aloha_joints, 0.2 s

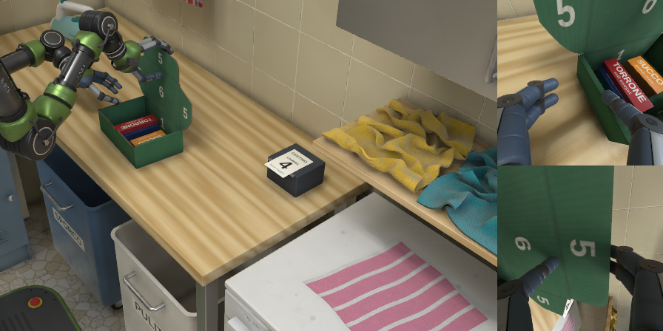R joints -29 10 113 -13 -100 24, 617 -21 255, 92 0 -40, 40 0 92, 59, tips 0 -38 145, 12 37 146, -12 38 146. L joints 13 -7 101 62 -89 32, 537 151 89, 70 -37 -61, -46 -89 0, 59, tips 0 38 145, 12 -37 147, -12 -37 146. Torso joints 752. Base. Camera -130 -1442 1102, 48 64 -60, 81 -58 3
[0.222, -0.116, 1.762, 1.086, -1.556, 0.551, 0.47, 0.000, 0.038, 0.145, 0.012, -0.037, 0.147, -0.012, -0.037, 0.146, -0.509, 0.181, 1.976, -0.222, -1.744, 0.427, 0.46, 0.000, -0.038, 0.145, 0.012, 0.037, 0.146, -0.012, 0.038, 0.146, 0.752, 0.000, 0.000, 0.000]

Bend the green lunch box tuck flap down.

[0.221, -0.117, 1.760, 1.080, -1.555, 0.552, 0.47, 0.000, 0.039, 0.145, 0.012, -0.038, 0.147, -0.012, -0.038, 0.146, -0.543, 0.079, 1.995, -0.297, -1.536, 0.475, 0.47, 0.000, -0.038, 0.145, 0.012, 0.038, 0.146, -0.012, 0.038, 0.146, 0.752, 0.000, 0.000, 0.000]
